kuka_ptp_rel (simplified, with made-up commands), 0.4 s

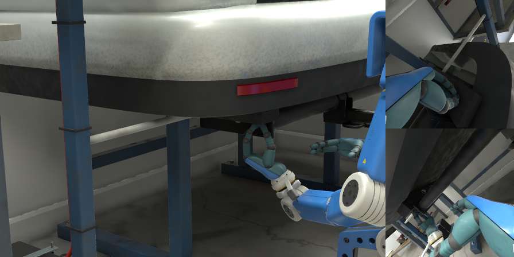R joints -26 18 -35 123 85 -15 7, 346 47 98, 12 99 0, 99 -12 0, 96, tips 15 -12 123, 21 106 124, 4 106 125. L joints 1 28 -37 91 52 82 129, 451 245 187, -1 0 100, -95 -33 -1, 6, tips 16 -35 123, 23 -58 125, 6 -55 124. Torso joints 109. Base. Camera -427 1580 547, 62 -75 -22, -78 -63 -2

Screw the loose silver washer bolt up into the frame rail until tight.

R: PTP_REL {A1 0.00, A2 -0.01, A3 -0.01, A4 0.00, A5 -0.10, A6 0.00, A7 0.06}
L: PTP_REL {A1 7.74, A2 -17.53, A3 14.30, A4 -15.78, A5 -5.76, A6 18.55, A7 -30.26}
L: GRIP(0.0)
L: SET_thumb({thumb_x -1.5, thumb_y 8.5, thumb_z 4.2})
L: SET_index({index_x 0.9, index_y -4.3, index_z 1.4})
L: SET_middle({middle_x -0.2, middle_y -4.9, middle_z 2.0})
